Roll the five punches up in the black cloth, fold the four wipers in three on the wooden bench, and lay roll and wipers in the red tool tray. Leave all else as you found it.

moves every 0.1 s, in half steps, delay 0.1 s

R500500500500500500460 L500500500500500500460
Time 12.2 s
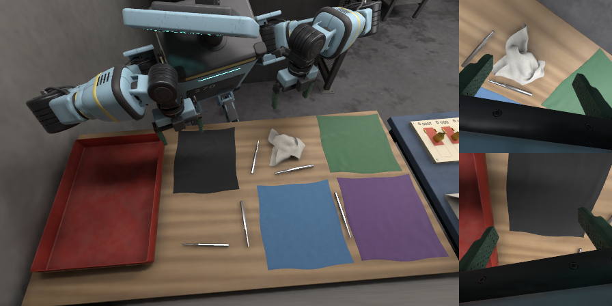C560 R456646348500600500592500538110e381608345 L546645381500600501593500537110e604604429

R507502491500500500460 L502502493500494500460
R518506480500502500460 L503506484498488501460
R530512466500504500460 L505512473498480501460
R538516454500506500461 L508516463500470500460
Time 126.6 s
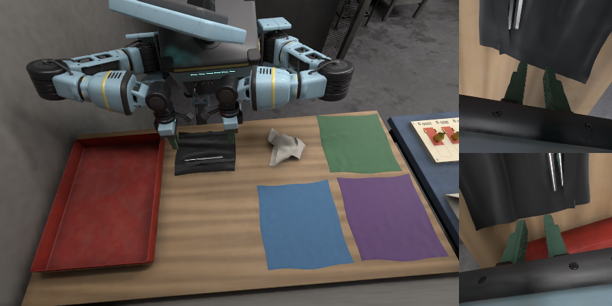C560 R441675361502599484507484402023e364608376 L494676366501599484492516598024e570615373

R495504562520500501500e499496503 L499504562520500501500e496500501
R495512557516500503500 L499512556515500501500
R497518544511500502500 L501518544511500500500
R499522526 L503524526506500500500
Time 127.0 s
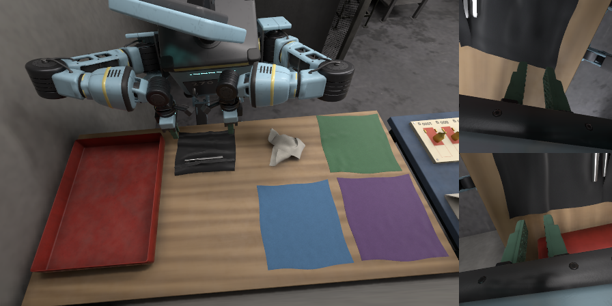C560 R440676373500600498508498400023e364608376 L494677378500600497492503600024e570615373

R499522509502500499500 L503522509
R499514503 L501514502
hold
hold
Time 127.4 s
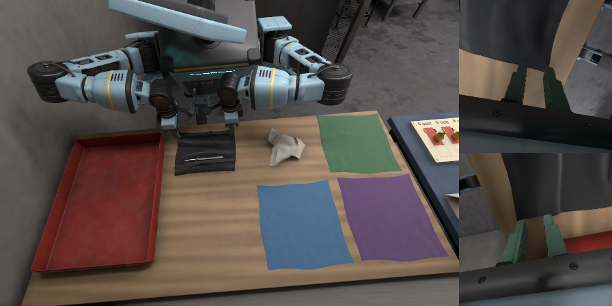C560 R439680376500600499508499400023e364610375 L494681380500600499492501600024e570618372

hold
hold
hold
L501500497
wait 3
R501498480500500500518 L500498483502500499514
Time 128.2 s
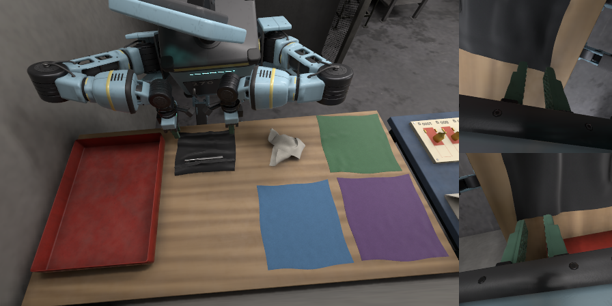C560 R439680376500600499508499400023e364610375 L495681380500600499492501600024e571618372

R503496461 L501496461
R504496441e507500495 L499494441500500500500
R505494428 L499492428
R506490423 L499490423
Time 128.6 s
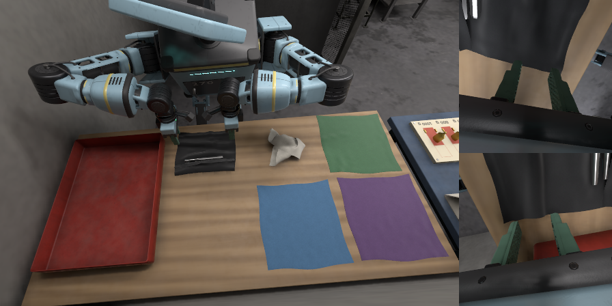C560 R440679368500600500508500400041e365610375 L494680372500600500492501600038e571619372

R504492424 L499492423e495498498
R504498424 L500496425
R504504430 L500502430
R503516456 L499516456
